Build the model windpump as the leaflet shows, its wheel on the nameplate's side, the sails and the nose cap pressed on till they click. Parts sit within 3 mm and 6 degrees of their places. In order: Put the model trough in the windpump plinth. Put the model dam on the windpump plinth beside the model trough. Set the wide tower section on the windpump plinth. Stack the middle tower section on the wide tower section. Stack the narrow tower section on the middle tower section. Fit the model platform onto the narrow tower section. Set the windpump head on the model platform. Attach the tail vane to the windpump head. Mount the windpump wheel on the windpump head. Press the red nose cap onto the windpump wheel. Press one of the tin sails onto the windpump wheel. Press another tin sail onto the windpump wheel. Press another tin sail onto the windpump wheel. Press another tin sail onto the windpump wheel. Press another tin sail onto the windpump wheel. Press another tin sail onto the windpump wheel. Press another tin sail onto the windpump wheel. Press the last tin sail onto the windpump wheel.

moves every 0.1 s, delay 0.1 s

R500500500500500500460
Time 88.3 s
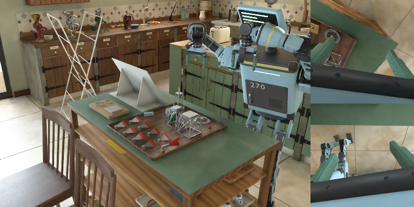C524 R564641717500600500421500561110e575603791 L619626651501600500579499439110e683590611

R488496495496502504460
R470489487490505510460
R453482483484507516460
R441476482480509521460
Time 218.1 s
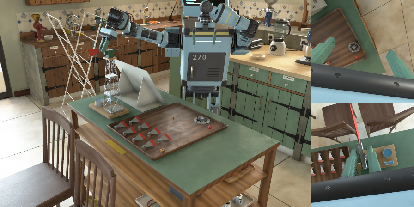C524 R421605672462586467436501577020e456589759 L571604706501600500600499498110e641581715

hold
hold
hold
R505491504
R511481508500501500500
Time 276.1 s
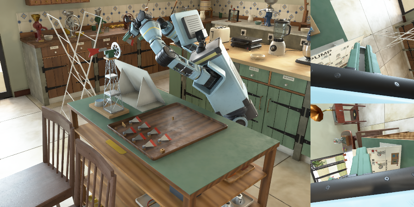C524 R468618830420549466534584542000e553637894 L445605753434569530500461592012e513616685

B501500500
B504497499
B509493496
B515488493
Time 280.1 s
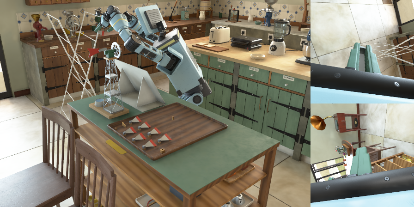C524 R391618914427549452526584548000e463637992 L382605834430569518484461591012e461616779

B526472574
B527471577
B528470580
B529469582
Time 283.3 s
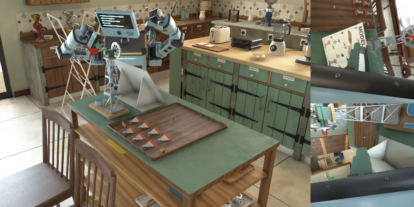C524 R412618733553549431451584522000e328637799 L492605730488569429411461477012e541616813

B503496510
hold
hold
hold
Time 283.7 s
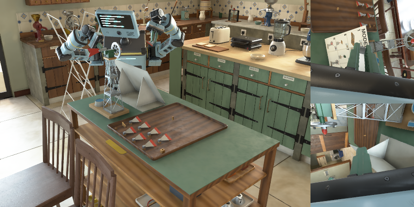C524 R413618732554549432450584521000e329637797 L494605731489569429411461476012e541616814

hold
hold
R502497487498501493500 L490500496495499507500
R504493472495503486500 L479501491491497514500
R506489458493503481500 L466502485488497521500
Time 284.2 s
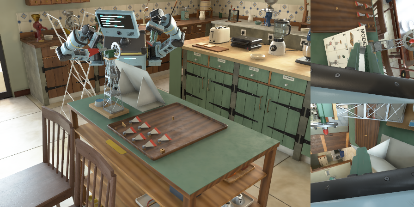C524 R414617729557544430457588520000e329640796 L491605730485565425415454477012e542618814

R506484451491503478500 L455501480486498527500
R507480449489502476500 L448502476487499530500
R510479452488501477500 L446502475489501531500
R513484463490500483500 L446503474490503531500
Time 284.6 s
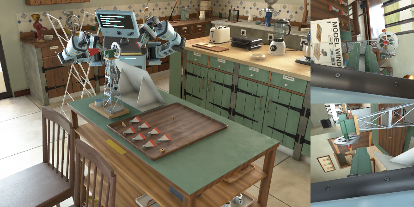C524 R417610708564514424488599508000e337648790 L472606721467541415441421485012e540628807

R515490477494500489500 L449503473491505531500e480527478
R510494489496500494500 L452503472493507531500
L456503473495507530500
L464503476497506523500
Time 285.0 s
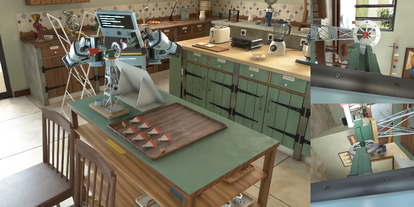C524 R422606699565499424502600500000e343650787 L450607709448511415481402498012e529641797

R500500500 L474502481498504515500
L487500489499502507500
hold
hold
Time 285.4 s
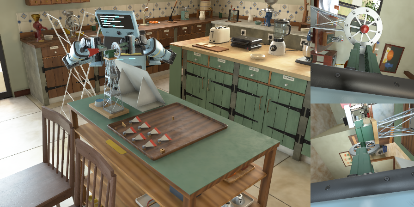C524 R422606699565499424502600500000e343650787 L440608703443499418500400501012e522645794

hold
R509500493 L497502497501500500500
R518500487 L494502495
R522500485500499500500 L493502493501500499500
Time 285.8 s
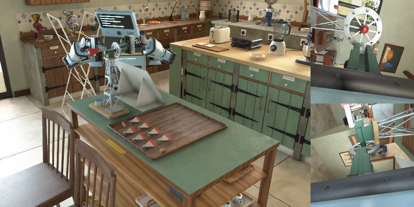C524 R424606697565499424502600500000e347649786 L440608702443500418500400500012e521645794

R517499487 L493501494
R510499492 L492500494501500500500
L493500495
L496500497
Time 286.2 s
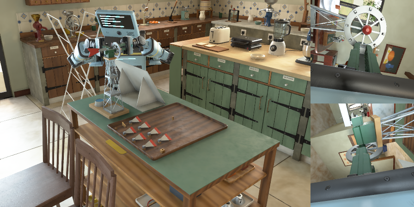C524 R430606692565499424502600500000e353648784 L437609699443501418500400499012e517644793

Le501495501
L500500500
hold
hold
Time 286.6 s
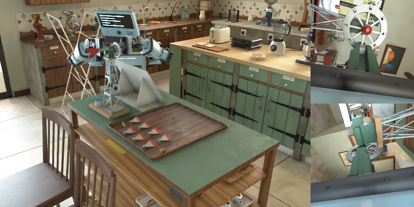C524 R430606693565499424502600500000e353648784 L436609699443501418500400499012e517642793

hold
R499499500
hold
R499499500
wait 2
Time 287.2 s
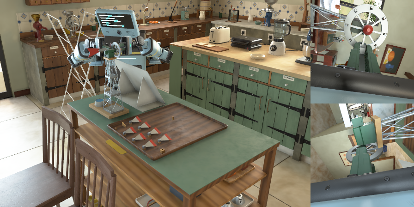C524 R430606692565499424502600500000e353647784 L436609699443501418500400499012e517642793

hold
R502500501 L500499500500501500500
R504500501501500501500
L499499498
R502500501500500500500 L497500496
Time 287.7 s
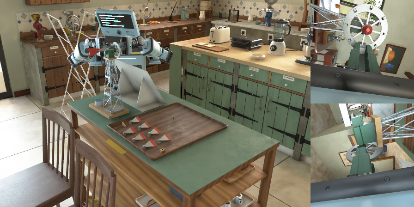C524 R431606693565500424501600501000e353647784 L436609699442501419500400499012e517642793

L495500496
R500501501 L495500497
L496500498
hold
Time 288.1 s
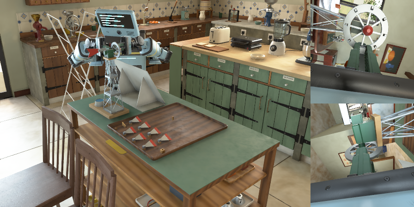C524 R430606693565500424502600501000e353647784 L435608698442501419500400499012e515642793

hold
R502500501 L502501502
R501500499 L506500506
R498500498 L507500505
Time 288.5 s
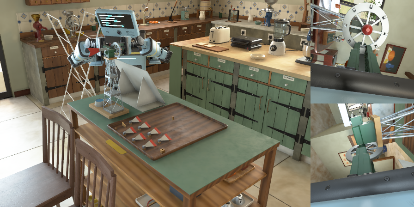C524 R430606692565500424501600501000e353647784 L436609699442501419500400499012e516642793

hold
hold
hold
hold
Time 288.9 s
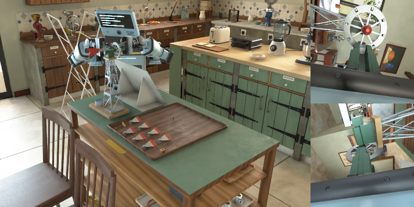C524 R430606692565500424501600501000e353647784 L437609699442501419500400499012e517643793

hold
R501501500
hold
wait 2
R500500501498500498500 L499501499498500498500
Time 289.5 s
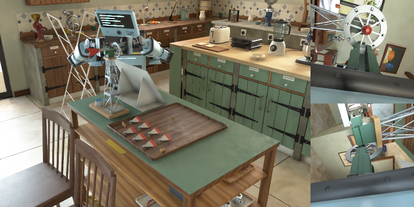C524 R430606692565500424501600501000e353647784 L437609699442501419500400499012e517643793

R500501501495500496500 L498502499496500496500
R500501501495499496500 L498502499496500496500
R500501501 L498501498497499498500
R501499501499500499500 L497500497
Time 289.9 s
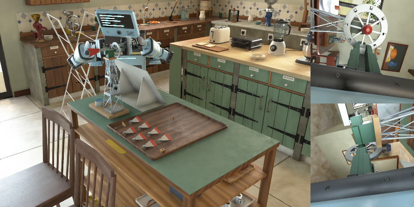C524 R431606693566493425506600495000e352651784 L436609699442500418495400504012e517643793

L496500497500500500500
R501501501 L495500496
R501501501 L496500496
L497500498
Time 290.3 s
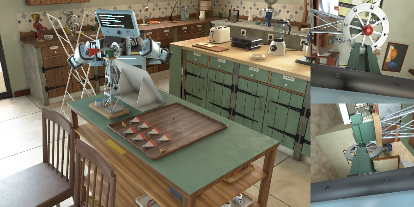C524 R431606693565492424506600495000e352651784 L434609697442500418495400504012e514642792

hold
hold
R506500504 L496500498
R509500507 L494500496
R512500510 L493500495
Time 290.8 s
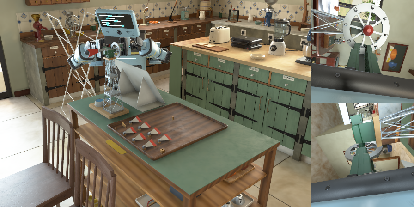C524 R430606693564492424506600495000e352651784 L434609697443500418495400504012e514642792

R514500511 L492501494
R515500511
R514500511
R510500507 L495500497
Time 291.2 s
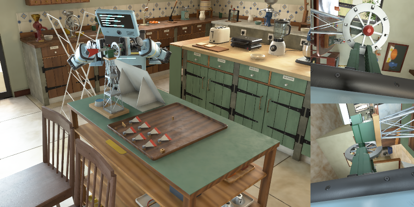C524 R431606693562492422507600495000e352652784 L434609696443500418495400504013e513642792

R505500504 L497500499
R502500501 L498500500
R499500499 L499500502
R498500498 L501500503
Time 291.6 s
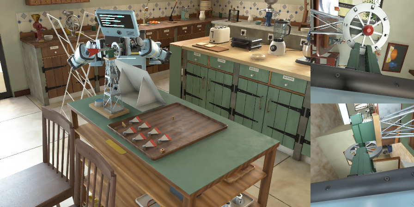C524 R431606693565492424506600495000e352651784 L434609697443500418495400504012e514642792

R497500497 L503500503
L503500502
hold
hold
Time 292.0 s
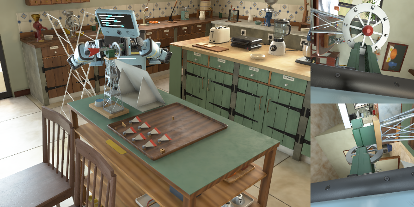C524 R430606692565492425506600495000e352651784 L435609698442500418495400504012e515643792

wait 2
L499500499
L498500498500500500510
L498499499500500500505
hold
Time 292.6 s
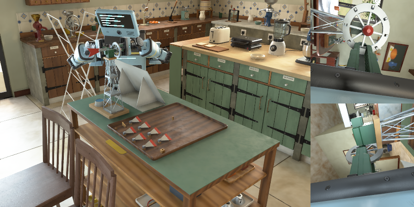C524 R430606692565492425506600495000e352651784 L434609697442500418495400504019e514643792

L500500500
hold
hold
hold
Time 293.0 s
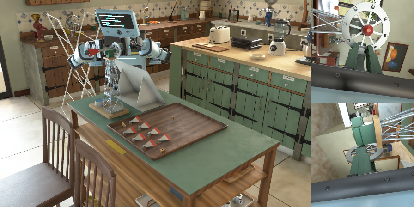C524 R430606692565492425506600495000e352651784 L434609697442500418495400504017e514643792

R490501508 L507500509
R480502516 L515500519501499499500
R472503522502500504500 L522502528505497495500e531495509
R471504526504499510500e464493514 L526504533511495489500e533483514
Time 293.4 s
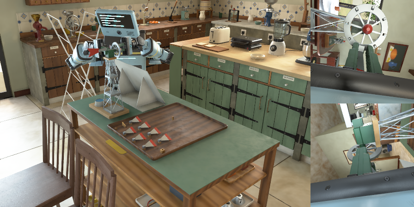C524 R425607697565493424506600495000e344653787 L438609702443502418494400502017e523643794

R470503536508499519500 L534506533518492483500e526469517
R473502548510498526500 L539506533523490478500
R483504556510498528500 L544508534527490475500
R494504557507499526500 L548505535528490474500
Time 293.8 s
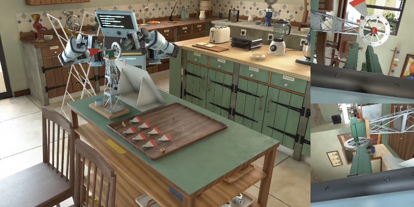C524 R413609714564520426476597506000e330643795 L454612716459537417470408474017e531629802

R499504548504500520500 L553502536528490474500
R499504535501500513500 L555497538527491475500
R498503518500500507500 L545493533523493480500
R500501506 L532491524518495485500
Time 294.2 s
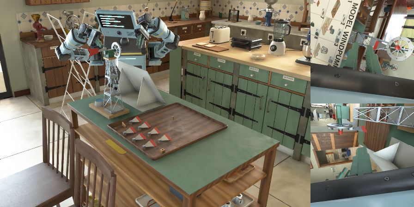C524 R412610733557539427452587509000e326637799 L476612732491576435448441438017e528615808

L517495512511497491500
L506498504
hold
L500500500
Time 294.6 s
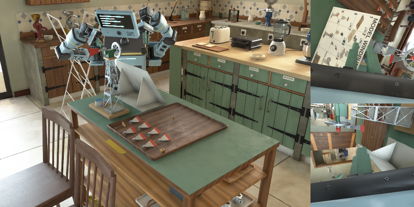C524 R412610733556540427451587510000e327636798 L482610736502584446445455430017e525611809

hold
hold
B499501497
B497503492
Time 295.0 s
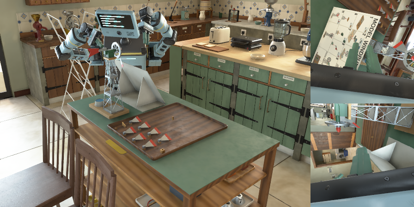C524 R412610733556540427451587510000e327636798 L482610736502584446445455429017e525611809

B496506486
B494508481
B492510476
B491512471
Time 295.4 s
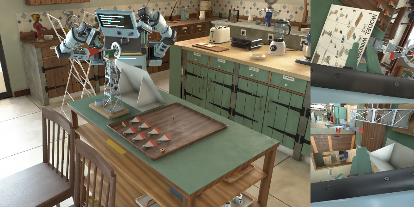C524 R407610736553540425452587512000e325636807 L478610736499584446442455432017e524611807

B489514466
B488516461
B486518456
B485520452
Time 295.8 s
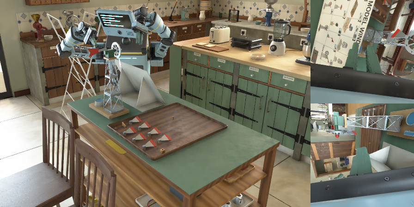C524 R397610745545540420454587517000e323636826 L468610738493584446435455439017e520611803

B484522447
B483523443
B482525439
B481527435
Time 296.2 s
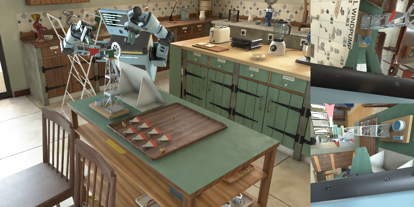C524 R384610761531540414457587524000e324636853 L452610742485584448426455450017e515611797

B479529431
B478530429
B478531426
R500500500 B477532423
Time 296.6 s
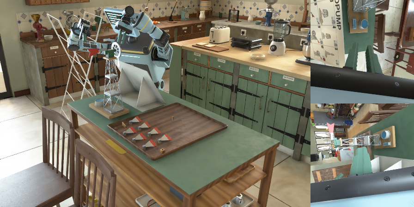C524 R373610780515539409462587532000e329636878 L436610749476584451418455464017e509611793

B477533420
B476535418
B475536416
B475536415
